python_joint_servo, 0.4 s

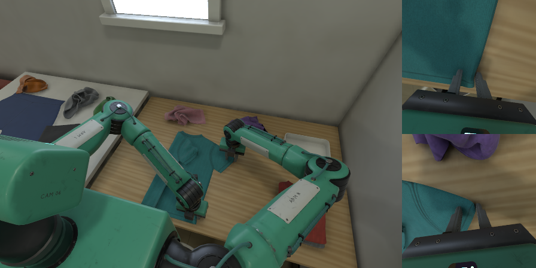R joints 76 38 -100 89 79 -71 55, 609 -204 14, -1 1 -100, 0 -100 -1, 31. L joints 80 -5 -115 110 71 -72 119, 307 -113 14, 0 1 -100, -1 -100 -1, 29. Torso joints 626. Base. Camera 50 -264 871, 60 22 -77, 28 -96 -5
right.servo_j([1.332, 0.658, -1.749, 1.561, 1.383, -1.243, 0.954])
right.gripper.move(0.031)
left.servo_j([1.389, -0.081, -2.003, 1.913, 1.243, -1.258, 2.082])
left.gripper.move(0.029)
torso.move(0.626)
base.move(0.000, 0.000, 0.000)

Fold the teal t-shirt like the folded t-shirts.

right.servo_j([1.329, 0.644, -1.751, 1.559, 1.374, -1.247, 0.969])
right.gripper.move(0.022)
left.servo_j([1.387, -0.066, -2.009, 1.927, 1.231, -1.252, 2.089])
left.gripper.move(0.022)
